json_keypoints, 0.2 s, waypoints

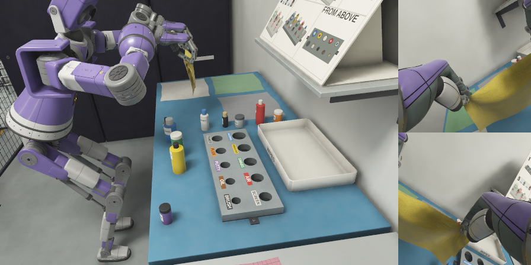R 530 -97 272, 35 1 -94, 94 0 35, 0, tips 14 47 121, 17 58 125, 3 54 124, -13 52 121. L 531 87 272, 35 0 -94, -94 0 -35, 0, tips 13 -42 122, 22 -51 126, 5 -53 124, -12 -47 122. Base. Camera 482 -1158 597, 5 85 -52, 99 -10 -8
{"right": {"points": [488.7, -97.5, 384.7, 521.0, -96.8, 268.7, 539.7, -96.8, 275.6], "thumb": [14.3, 46.7, 120.8], "index": [16.6, 57.9, 124.7], "middle": [3.0, 54.0, 123.6], "ring": [-12.6, 51.6, 121.4]}, "left": {"points": [489.1, 87.2, 384.6, 521.3, 86.8, 268.6, 540.1, 86.9, 275.5], "thumb": [13.0, -42.1, 122.1], "index": [21.9, -50.7, 125.8], "middle": [5.3, -52.8, 124.3], "ring": [-12.4, -47.0, 121.8]}, "base": [0.0, 0.0, 0.000]}

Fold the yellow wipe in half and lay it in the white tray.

{"right": {"points": [488.7, -97.8, 384.5, 521.0, -97.0, 268.5, 539.7, -97.0, 275.5], "thumb": [19.5, 71.5, 106.4], "index": [19.4, 37.8, 115.6], "middle": [4.5, 46.6, 120.0], "ring": [-12.6, 51.5, 121.4]}, "left": {"points": [488.8, 87.2, 384.1, 521.1, 86.8, 268.1, 539.8, 86.8, 275.1], "thumb": [20.0, -71.7, 106.5], "index": [18.0, -25.2, 112.6], "middle": [4.7, -44.9, 120.1], "ring": [-12.4, -46.9, 121.8]}}
